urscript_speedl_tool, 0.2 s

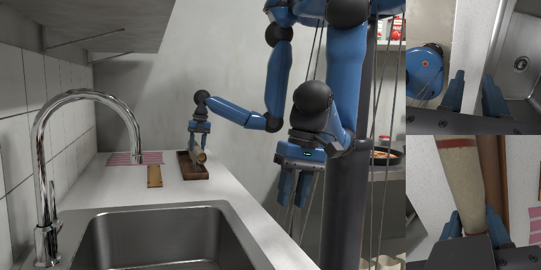R -26 284 1322, -10 99 -2, -98 -11 -14, 40. L 191 248 624, -17 98 -5, -97 -18 -17, 30. Base. Camera 370, 0 17 99, 100 0 0

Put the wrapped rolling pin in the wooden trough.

speedl(in_tool([0.003, 0.008, 0.036, 0.00, 0.00, 0.00]), a=5) # right
rq_move(187) # right
speedl(in_tool([0.000, 0.000, 0.000, 0.00, 0.00, 0.00]), a=5) # left
rq_move(174) # left
set_base([0.000, 0.000, 0.00])
